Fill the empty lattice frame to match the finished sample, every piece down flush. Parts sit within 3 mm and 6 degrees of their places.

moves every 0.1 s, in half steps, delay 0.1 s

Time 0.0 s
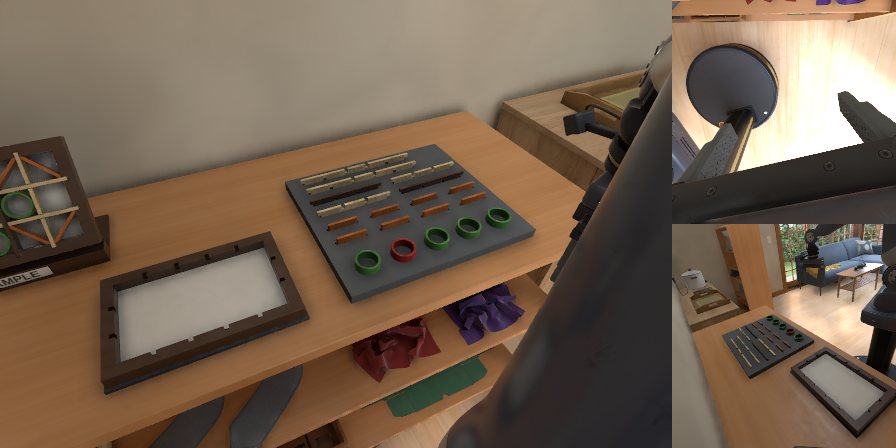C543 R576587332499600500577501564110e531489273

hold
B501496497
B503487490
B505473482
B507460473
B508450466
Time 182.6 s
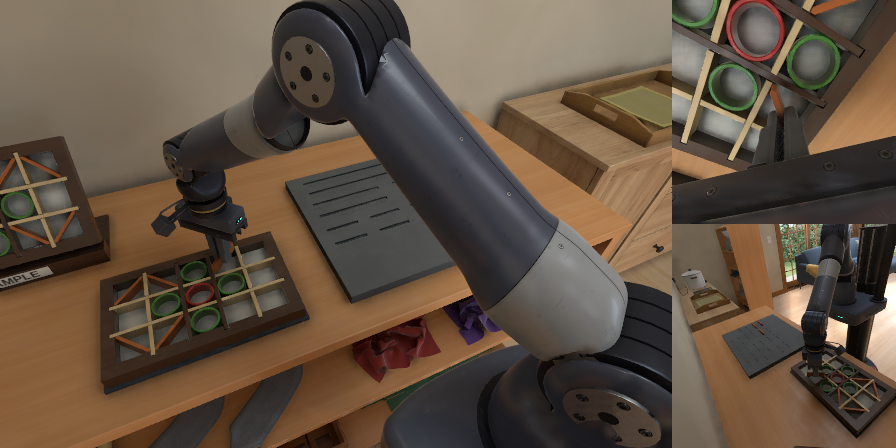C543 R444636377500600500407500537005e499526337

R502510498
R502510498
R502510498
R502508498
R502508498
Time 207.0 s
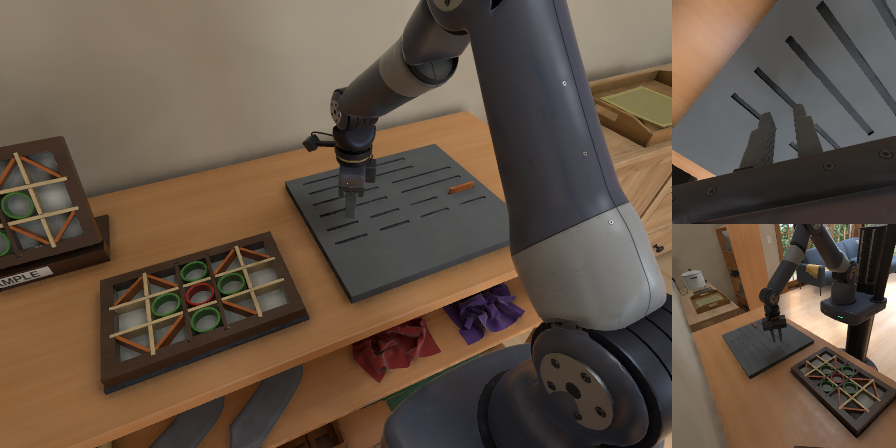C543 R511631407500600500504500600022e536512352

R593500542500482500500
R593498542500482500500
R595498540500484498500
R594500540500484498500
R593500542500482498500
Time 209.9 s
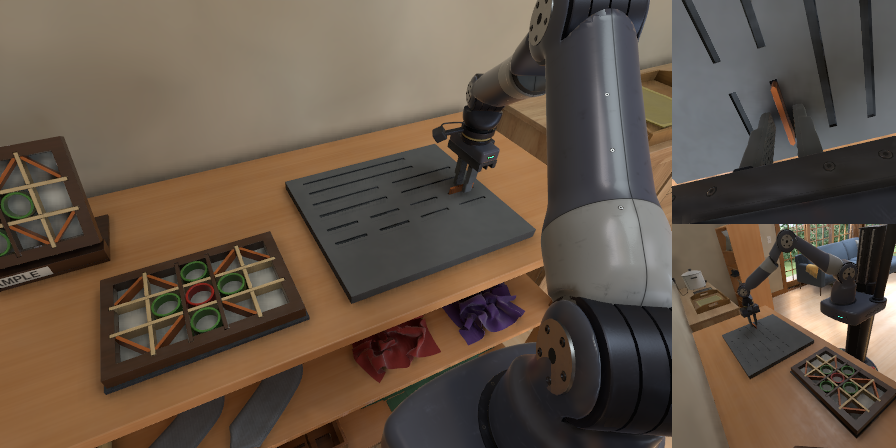C543 R574639436500600500461500592022e568528369

hold
hold
R500498500500500500478
hold
hold
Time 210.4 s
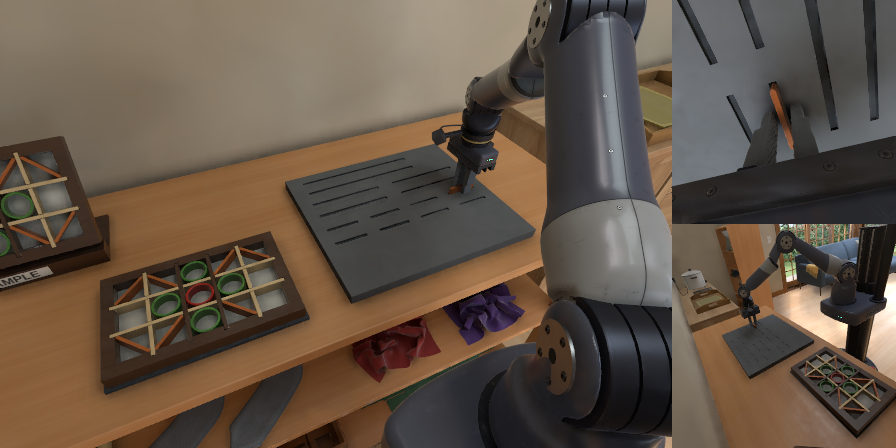C543 R574640436500600499461500592008e568528370

hold
hold
R500498498500498500500
hold
R500496498
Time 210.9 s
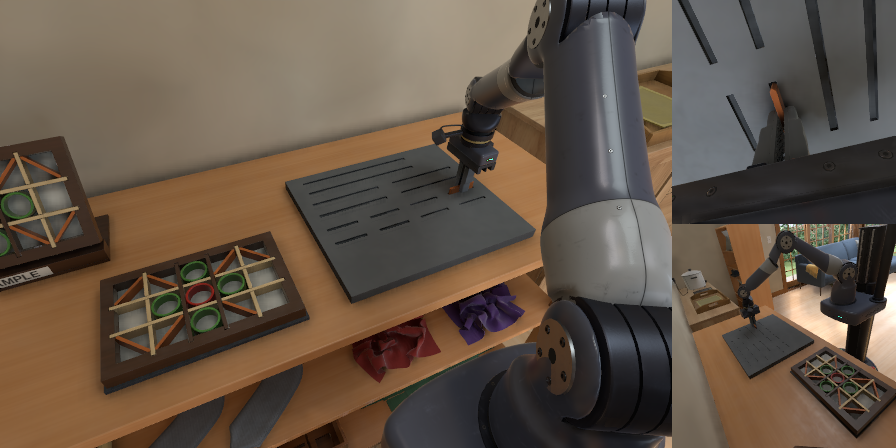C543 R574640436500600499460500592005e568528370

R501486496
R497472495
R486454489
R472446477
R448454457500496500500
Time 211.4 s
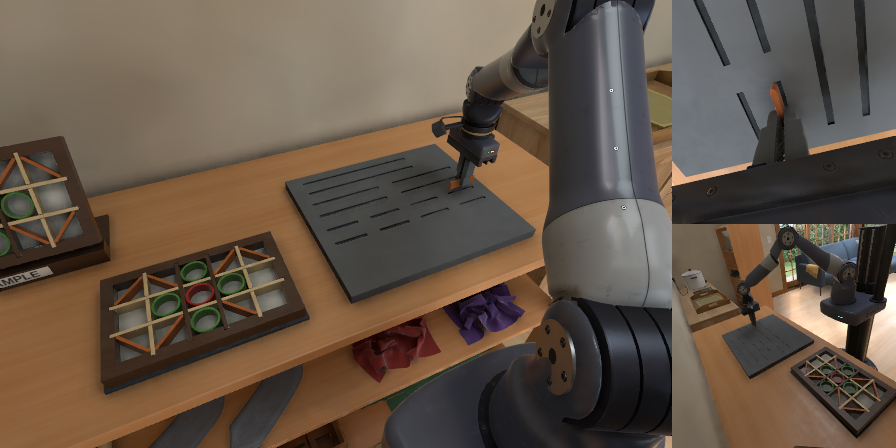C543 R572633434500600500460500592005e567525368

R425470442500492500500
R413484433500486500500
R413494431500482500500
R411498431500482500500
R413498433500482502500
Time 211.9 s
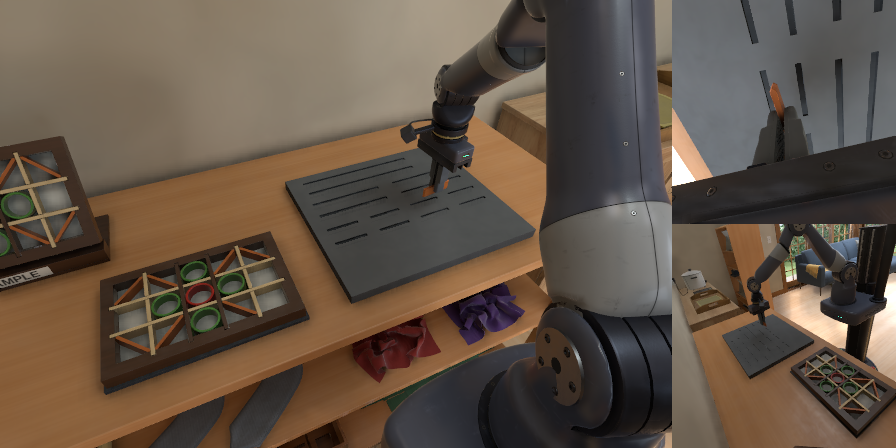C543 R548628416500600500449500586005e554510355

R413500431500480502500
R413500431500480500500
R413498433500482500500
R411498433500482502500
R413500431498482502500
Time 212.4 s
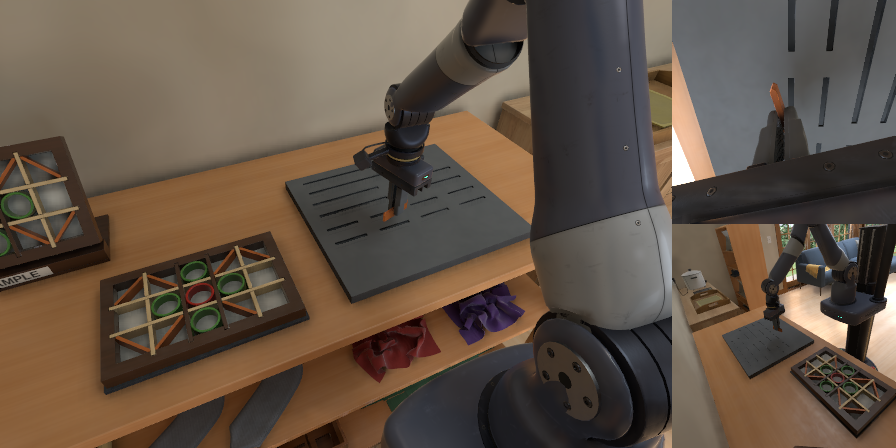C543 R524628398500600500434500575005e542504346

R413500431500482500500
R413500431500482500500
R413498433500482502500
R413498433500482502500
R413498433498480502500
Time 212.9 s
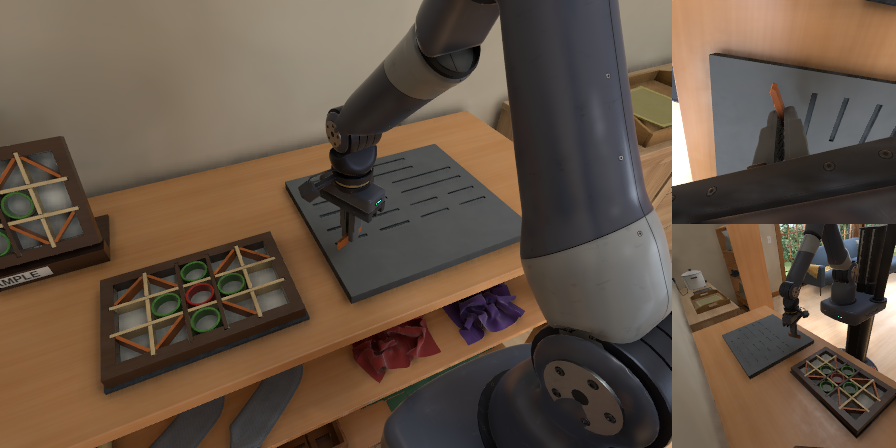C543 R503628381500600500423500564005e532502338

R413500433498480500500
R413500433500482500500
R413502431500482502500
R417506434500482502500
R432518448500482502500
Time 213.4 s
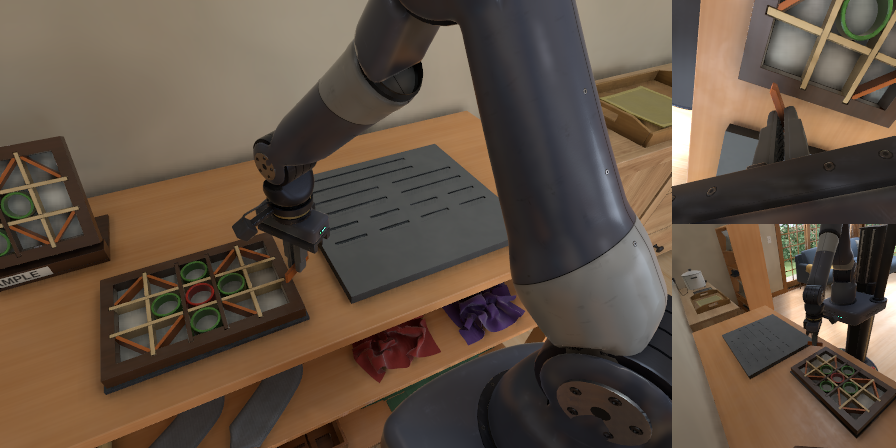C543 R476628361501600500412501548005e517504327

R453526463500482502500
R474524480500486502500
R490520491500490500500
R498514498500494500500
R502508500
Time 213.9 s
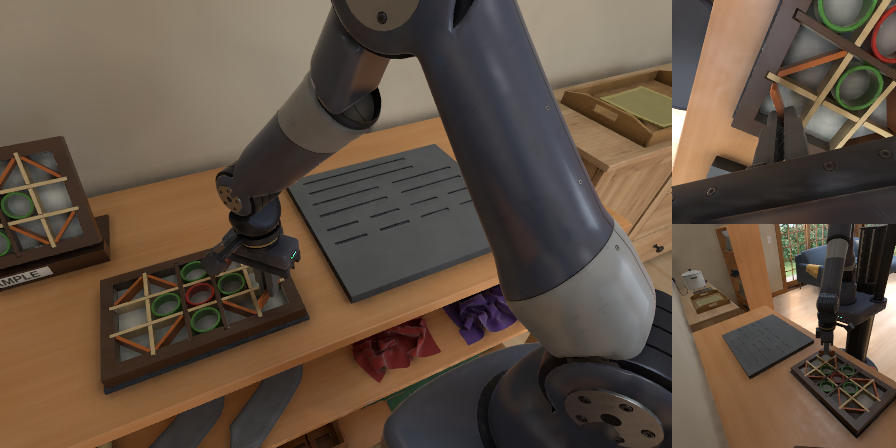C543 R469634356501600500407500538005e511507326

hold
hold
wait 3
R504498501
hold
hold
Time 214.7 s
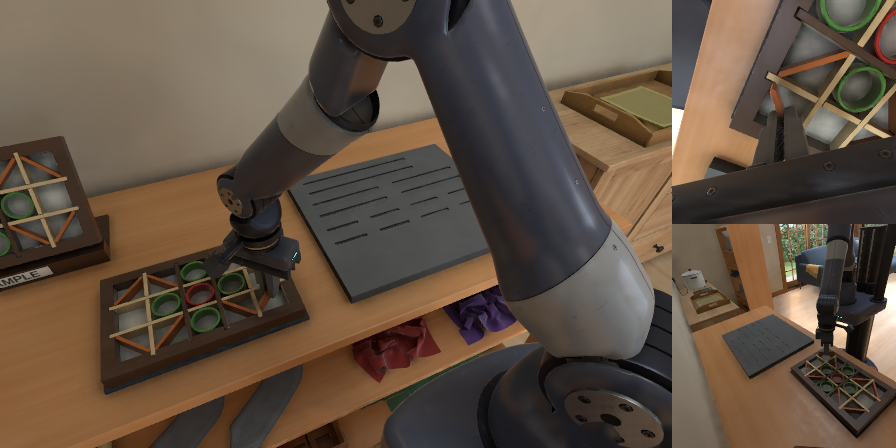C543 R469635356500600500407500537005e511508327

hold
R502500500
R504504501
R504508501
R502510498
R502510498
R502510500
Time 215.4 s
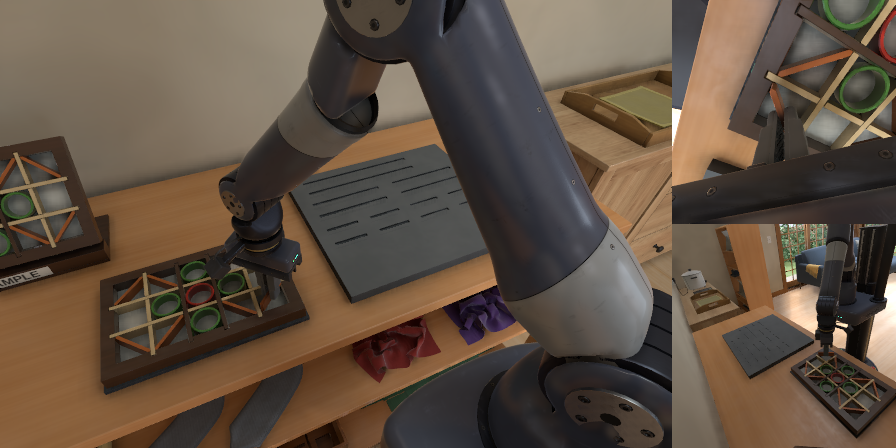C543 R470637356500600500407500537005e510509328

R502510500
R502510500
R502510498
R502510498
R502510498
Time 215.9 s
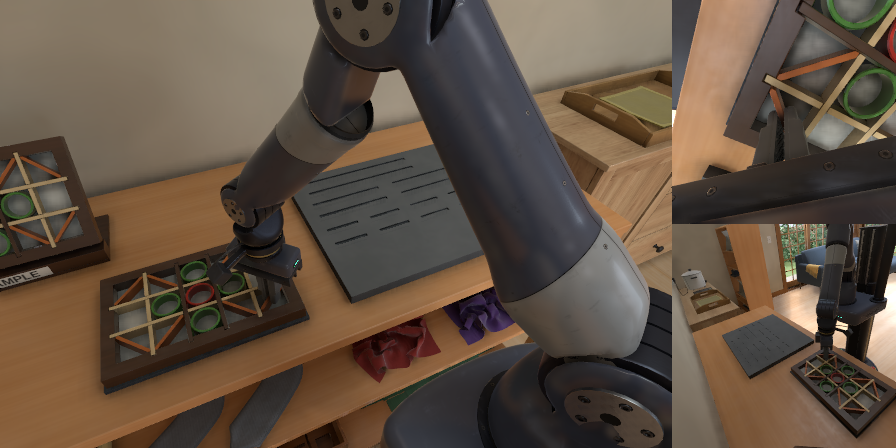C543 R470640356500600500407500537005e508511329

R502508500
R502504500
hold
hold
R502502500500500500517
hold
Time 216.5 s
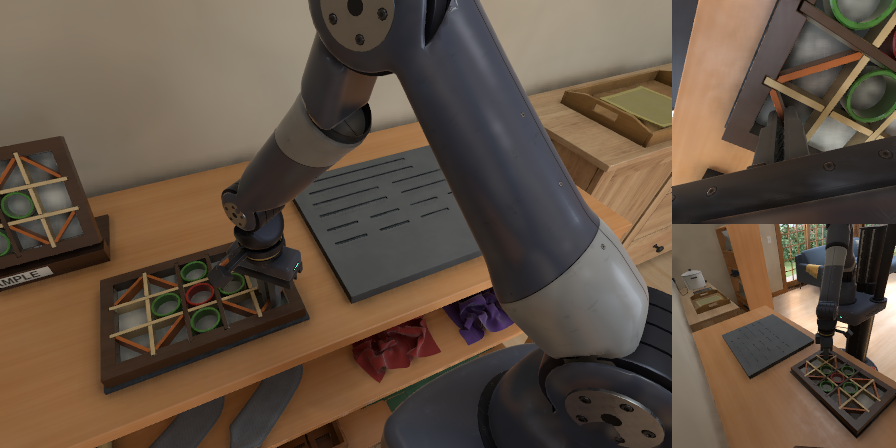C543 R470641356500600500407500537005e508511329

R502500500
R502492500
R502480498
R502466498
R502444498
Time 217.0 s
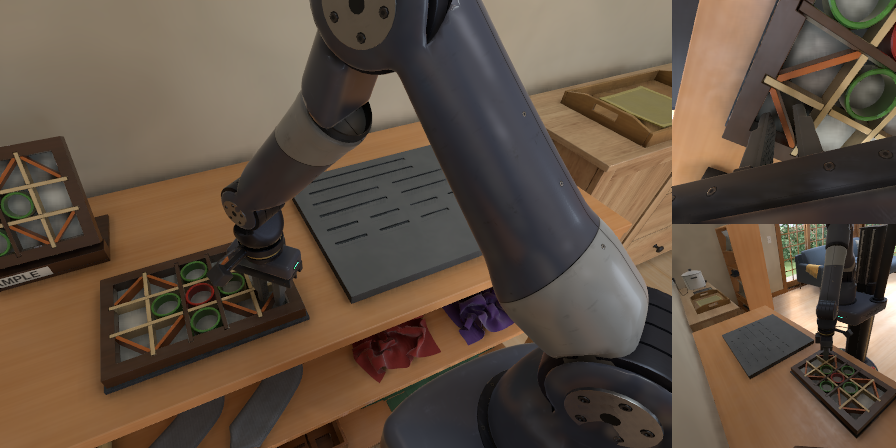C543 R470640356500600500407500537022e508511329

R504426499
R511410498
R518400500
R527394498
R531398497
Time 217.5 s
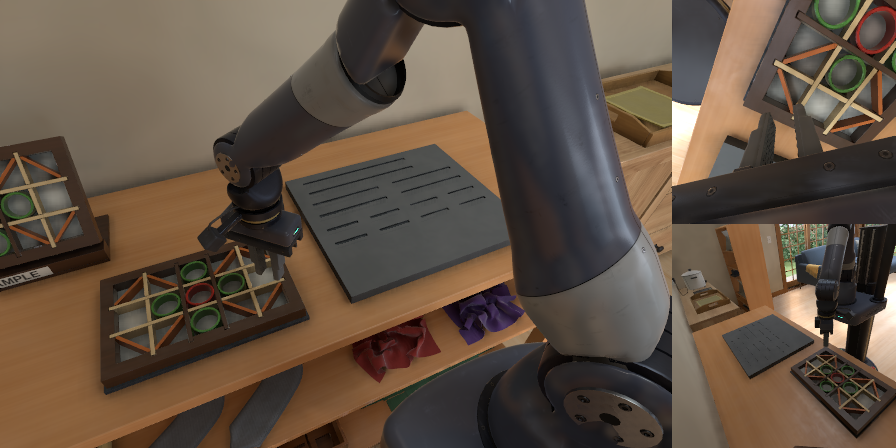C543 R472616356500600500407500537022e523497319

R531412497
R529426498
R525446499
R516464500
R508482500
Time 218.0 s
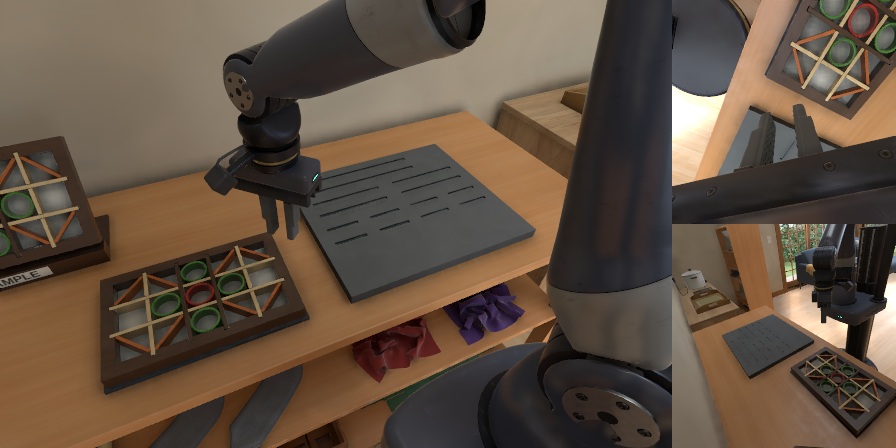C543 R479597355500600500407500537022e534491312

R504494499
hold
hold
hold
hold
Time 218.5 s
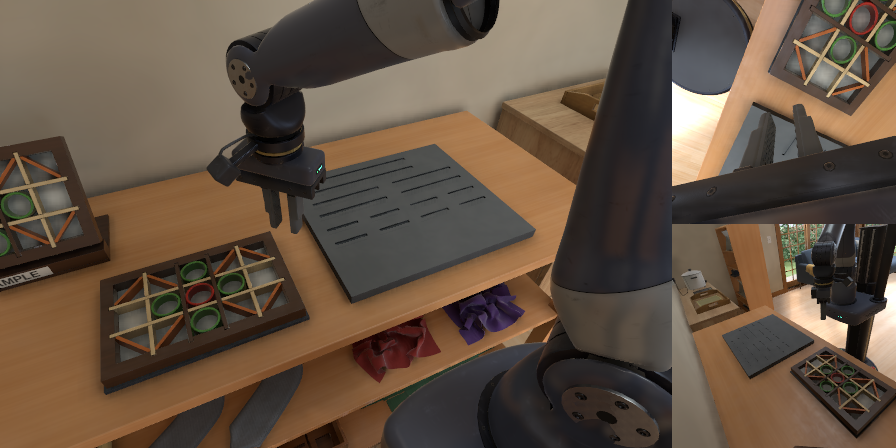C543 R480595355500600500407500537022e536490311

hold
hold
hold
hold
hold
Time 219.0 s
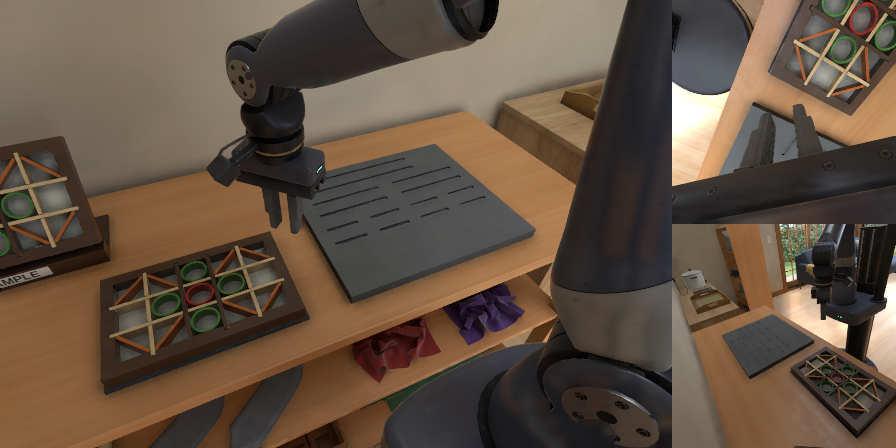C543 R480595355500600500407500537022e536490311

done
